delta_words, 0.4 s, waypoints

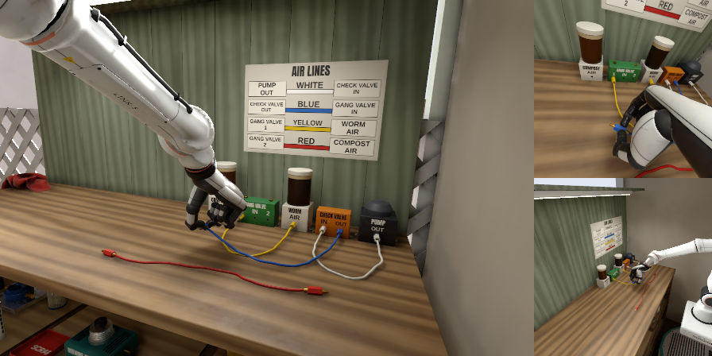R -148 272 687, -31 94 16, 73 13 68, 0, tips 25 51 154, 27 78 156, 9 64 89, -14 60 80, -31 59 73. Base. Camera 329, 1 19 98, 100 -4 0

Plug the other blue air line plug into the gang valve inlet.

R right 29 down 2 away 31 tipnear 2 cw 25 tipleft 1t503522488i503480488m500500500r500500500l501500501 B500500500
